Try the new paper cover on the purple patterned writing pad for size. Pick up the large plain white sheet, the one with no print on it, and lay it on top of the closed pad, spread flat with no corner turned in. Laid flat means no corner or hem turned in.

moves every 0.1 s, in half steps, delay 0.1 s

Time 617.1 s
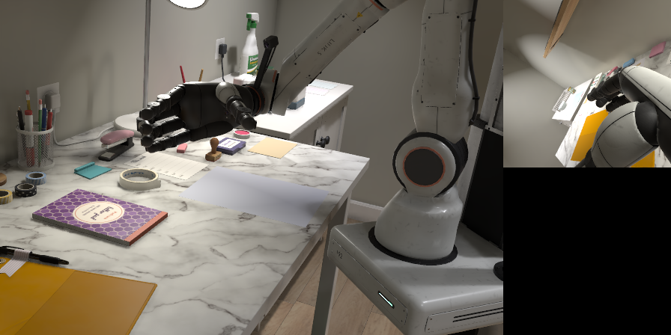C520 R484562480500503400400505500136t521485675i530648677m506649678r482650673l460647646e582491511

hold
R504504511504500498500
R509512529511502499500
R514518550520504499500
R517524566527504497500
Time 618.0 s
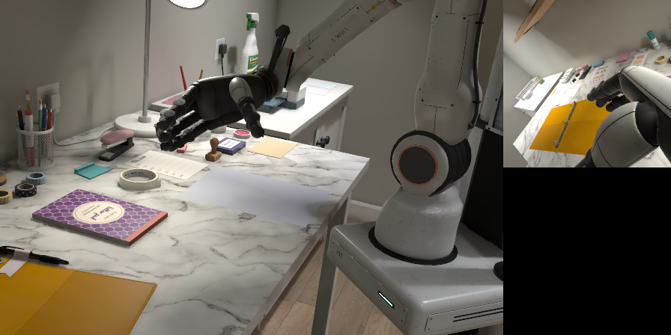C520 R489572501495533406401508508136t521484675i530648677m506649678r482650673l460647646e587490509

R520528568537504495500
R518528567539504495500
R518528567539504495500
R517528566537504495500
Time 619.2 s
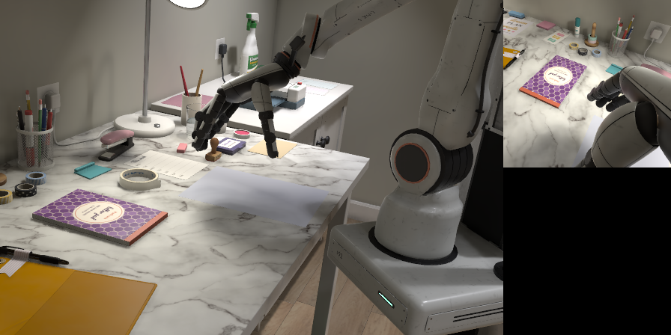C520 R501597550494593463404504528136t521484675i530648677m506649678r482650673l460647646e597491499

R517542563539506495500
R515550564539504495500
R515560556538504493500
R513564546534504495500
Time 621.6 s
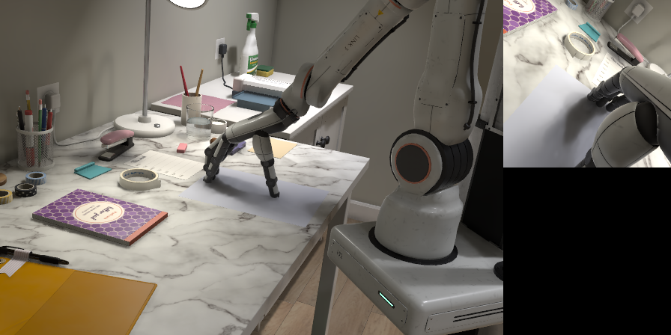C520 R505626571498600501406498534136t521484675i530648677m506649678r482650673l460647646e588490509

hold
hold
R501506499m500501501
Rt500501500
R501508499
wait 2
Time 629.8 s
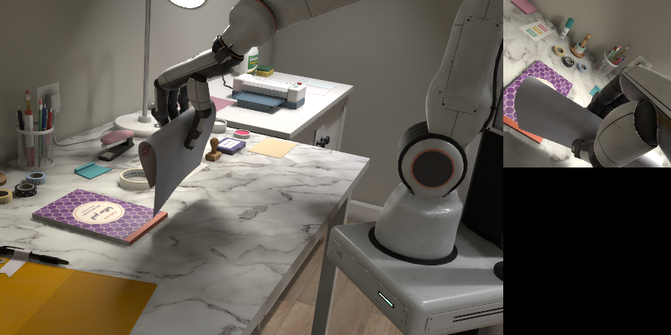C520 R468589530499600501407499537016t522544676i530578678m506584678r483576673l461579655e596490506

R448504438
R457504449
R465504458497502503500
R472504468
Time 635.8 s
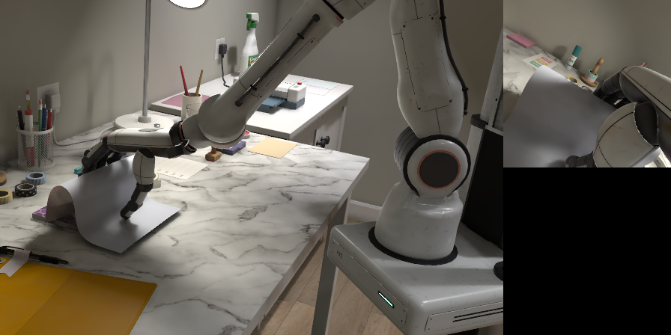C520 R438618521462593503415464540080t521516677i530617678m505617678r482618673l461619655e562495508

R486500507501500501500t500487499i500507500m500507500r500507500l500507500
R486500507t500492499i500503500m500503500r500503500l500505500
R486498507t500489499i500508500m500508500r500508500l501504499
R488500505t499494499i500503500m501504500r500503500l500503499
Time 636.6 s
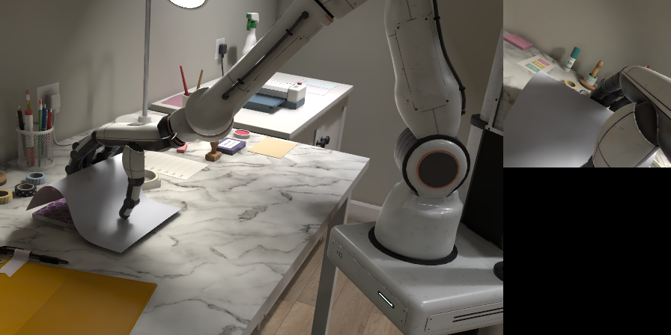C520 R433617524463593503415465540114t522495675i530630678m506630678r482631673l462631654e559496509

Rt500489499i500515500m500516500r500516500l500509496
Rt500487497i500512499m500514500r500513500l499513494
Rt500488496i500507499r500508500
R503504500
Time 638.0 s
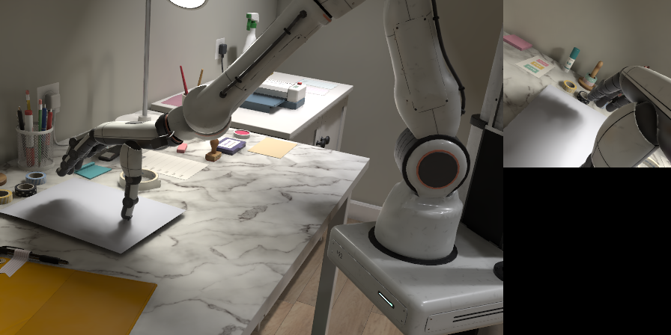C520 R432616524463593503415465540136t522486675i530649677m506649678r482650673l460647646e559496509

Rt499504500
hold
Rt499504501
Rt499504501
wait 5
Rt500502501
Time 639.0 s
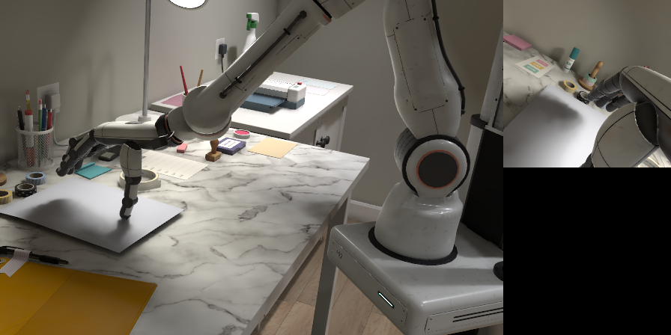C520 R432616524463593503415465540136t522489675i530649677m506649678r482650673l460647646e558496509

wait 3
Rt500501500
hold
Rt500500499
hold
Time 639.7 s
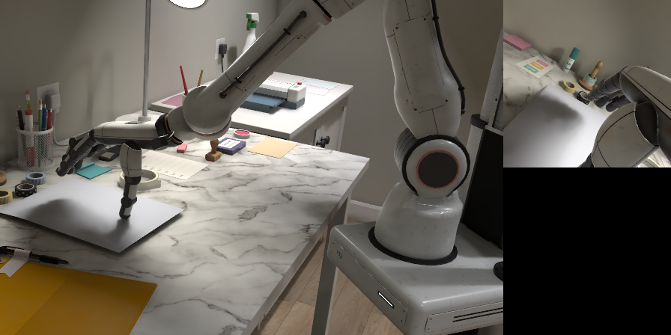C520 R432616524463593503415465540136t522489675i530649677m506649678r482650673l460647646e558496509

Rt500501500
hold
Rt500501501
hold
hold
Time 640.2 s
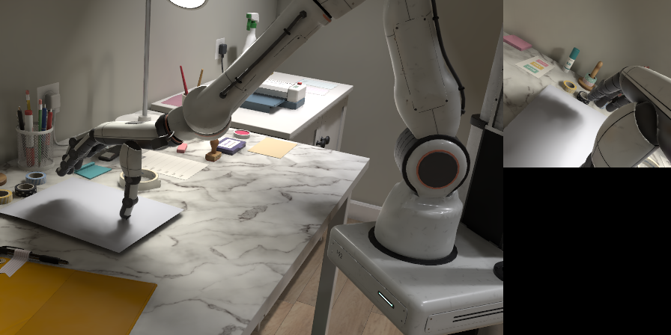C520 R432616524463593503415465540136t522488675i530649677m506649678r482650673l460647646e558496509

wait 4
Rt500501500
hold
hold
hold
Rt500502501
hold
hold
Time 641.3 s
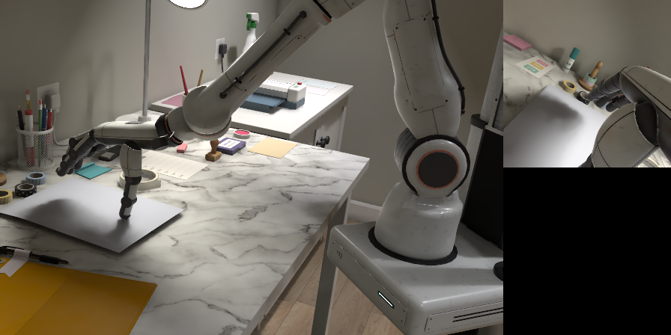C520 R432616524463593503415465540136t522489676i530649677m506649678r482650673l460647646e558496509

Rt500500499
hold
hold
hold
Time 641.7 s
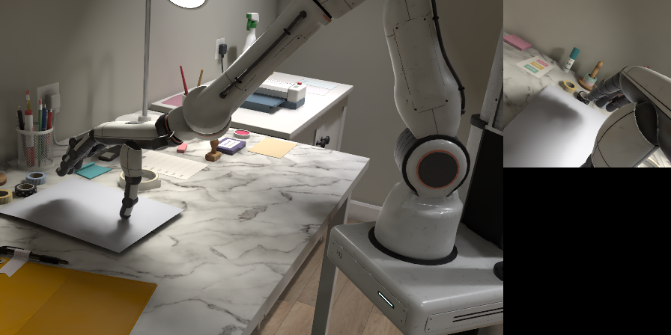C520 R432616524463593503415465540136t522488675i530649677m506649678r482650673l460647646e558496509

hold
Rt500501501
hold
hold
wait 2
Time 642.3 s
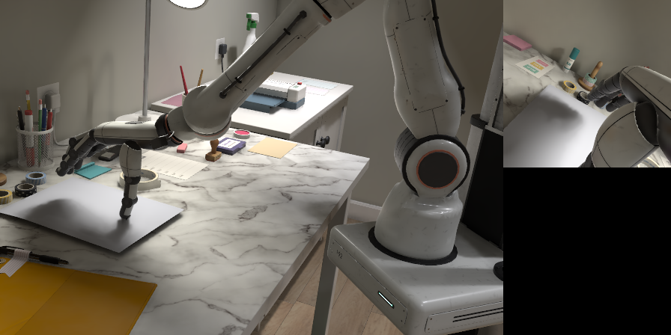C520 R432616524463593503415465540136t522489675i530649677m506649678r482650673l460647646e558496509

R501486499
R504464498
R508438497504500504500t500497500
R514426493507500504500t499495500
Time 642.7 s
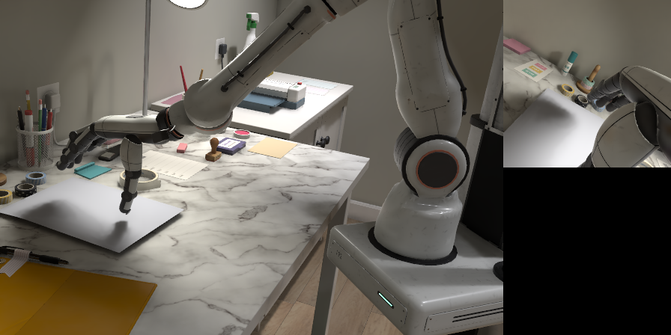C520 R433609524462592504416463539136t522488676i530649677m506649678r482650673l460647646e564494508

R522424487509500505500
R529430485509500505500
R530438487509500505500
R529452488506500502500
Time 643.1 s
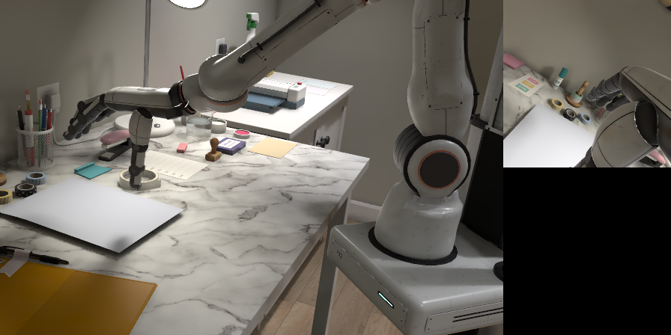C520 R438595522458590510417458537136t521484675i530649677m506649678r482650673l460647646e575492507

R523464489504500501500
R519472490
R512484495503500500500
hold
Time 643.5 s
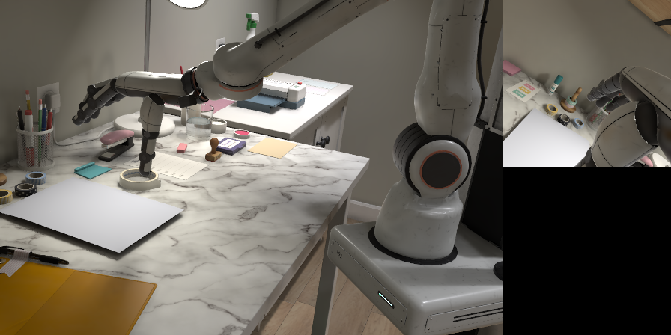C520 R443588520457589513418455536136t521484675i530649677m506649678r482650673l460647646e586490506

hold
hold
hold
hold
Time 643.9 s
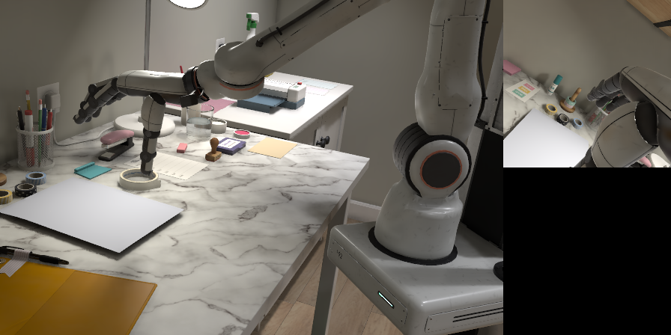C520 R443588520457589513418455536136t521484675i530649677m506649678r482650673l460647646e586490506

hold
hold
hold
hold
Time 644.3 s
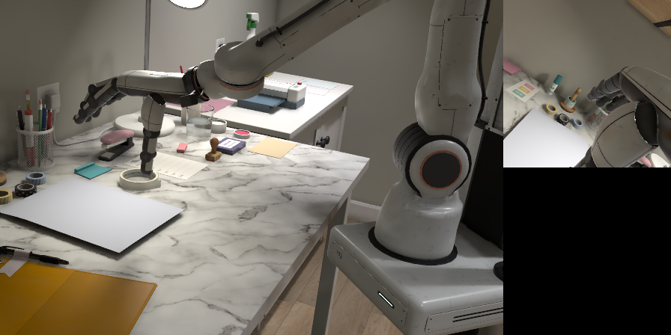C520 R443588520457589513418455536136t521484675i530649677m506649678r482650673l460647646e586490506

hold
hold
hold
hold
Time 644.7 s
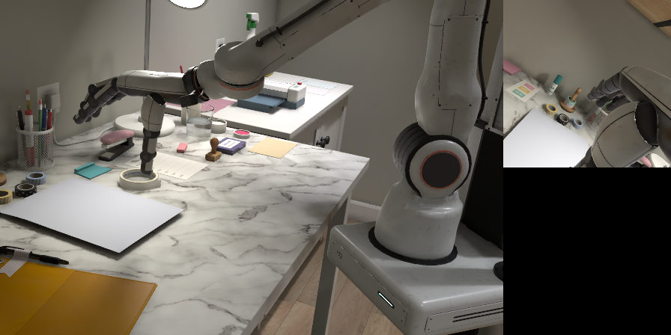C520 R443588520457589513418455536136t521484675i530649677m506649678r482650673l460647646e586490506

done
